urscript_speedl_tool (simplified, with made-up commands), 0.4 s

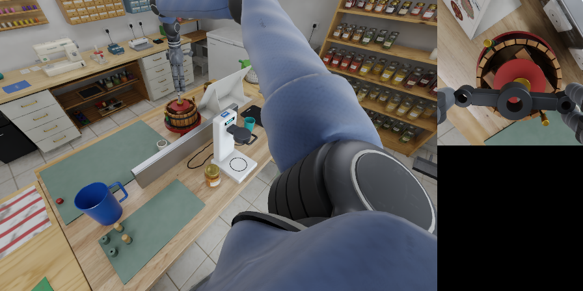R -210 495 963, 1 100 1, 14 1 -99, 120, tips 0 -72 177, 15 71 178, -15 71 178. Base. Head -47 46. Camera 804, 0 72 69, 100 0 0

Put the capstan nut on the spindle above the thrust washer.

speedl(in_tool([-0.024, -0.001, 0.017, 0.00, 0.00, 0.13]), a=5)
rq_move(78)
set_thumb([0.000, 0.000, 0.000])
set_index([0.000, 0.000, 0.000])
set_middle([0.000, 0.000, 0.000])
set_base([0.000, 0.000, 0.003])
set_head([0.00, 0.00])
